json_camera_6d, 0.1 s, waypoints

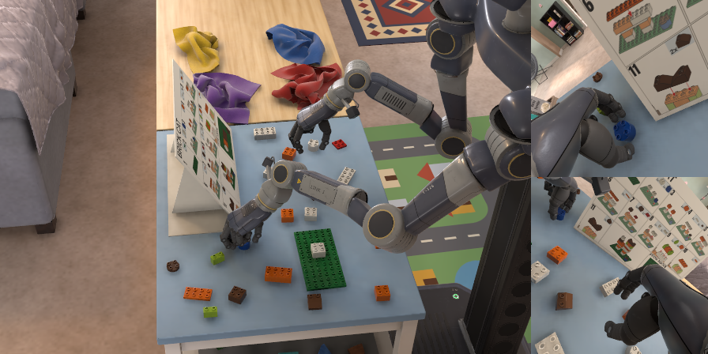R 122 -81 1992, 1 75 66, -99 7 -7, 43, tips 15 17 124, 23 76 125, 6 76 125, -10 40 66, -21 39 60. L -55 159 1865, 1 75 66, 97 -17 17, 43, tips 15 -18 124, 24 -76 125, 6 -76 125, -10 -41 66, -22 -40 60. Base. Camera 2138, -1 -75 -66
{"right": {"position": [0.122, -0.081, 1.992], "rotation": [0.101, 0.656, -0.748, -0.995, 0.073, -0.070], "gripper": 0.043, "thumb": [0.015, 0.017, 0.124], "index": [0.023, 0.076, 0.125], "middle": [0.006, 0.076, 0.125], "ring": [-0.010, 0.040, 0.066], "little": [-0.021, 0.039, 0.060]}, "left": {"position": [-0.055, 0.159, 1.865], "rotation": [-0.239, -0.641, 0.729, 0.971, -0.167, 0.172], "gripper": 0.043, "thumb": [0.015, -0.018, 0.124], "index": [0.024, -0.076, 0.125], "middle": [0.006, -0.076, 0.125], "ring": [-0.010, -0.041, 0.066], "little": [-0.022, -0.040, 0.060]}, "base": [0.000, 0.000, 0.000]}

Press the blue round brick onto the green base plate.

{"right": {"position": [0.122, -0.081, 1.992], "rotation": [0.101, 0.656, -0.748, -0.995, 0.074, -0.070], "gripper": 0.044, "thumb": [0.015, 0.016, 0.124], "index": [0.023, 0.076, 0.125], "middle": [0.006, 0.077, 0.125], "ring": [-0.010, 0.041, 0.066], "little": [-0.021, 0.039, 0.060]}, "left": {"position": [-0.054, 0.159, 1.865], "rotation": [-0.239, -0.641, 0.729, 0.971, -0.166, 0.172], "gripper": 0.033, "thumb": [0.015, -0.023, 0.124], "index": [0.024, -0.071, 0.125], "middle": [0.006, -0.072, 0.125], "ring": [-0.010, -0.040, 0.066], "little": [-0.021, -0.040, 0.060]}, "base": [0.000, 0.000, 0.000]}
